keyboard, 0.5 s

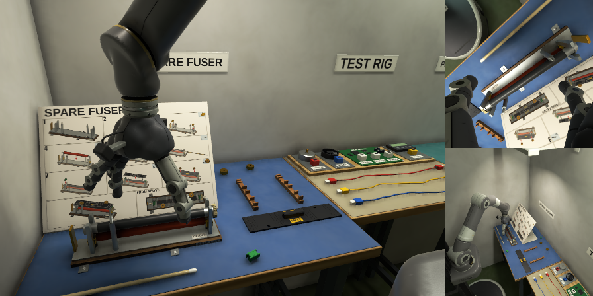R -138 304 440, -1 100 -1, -90 0 43, 142, tips 0 -84 177, 30 124 157, 0 81 179, -30 124 157. Camera 440, 1 39 92, 100 -3 0

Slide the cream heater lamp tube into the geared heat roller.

> a10 r4 s27 q40 x34 thumb 0 11 1 middle 0 -18 0
